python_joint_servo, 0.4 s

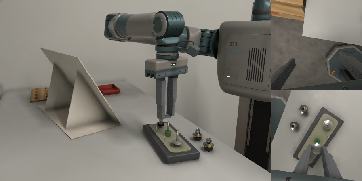R joints 101 19 -90 104 -79 91 -5, 543 -14 99, 0 -1 -100, 100 0 0, 29. L joints -15 129 23 122 124 -74 40, 446 373 197, 0 0 -100, 0 -100 0, 128. Torso joints 556. Base. Camera 1051 489 361, -60 -76 -26, -79 62 -1
right.servo_j([1.757, 0.325, -1.572, 1.810, -1.386, 1.597, -0.083])
right.gripper.move(0.029)
left.servo_j([-0.270, 2.254, 0.409, 2.127, 2.172, -1.289, 0.706])
left.gripper.move(0.128)
torso.move(0.556)
base.move(0.000, 0.000, 0.000)

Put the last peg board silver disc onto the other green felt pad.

right.servo_j([1.748, 0.303, -1.575, 1.800, -1.397, 1.587, -0.072])
right.gripper.move(0.001)
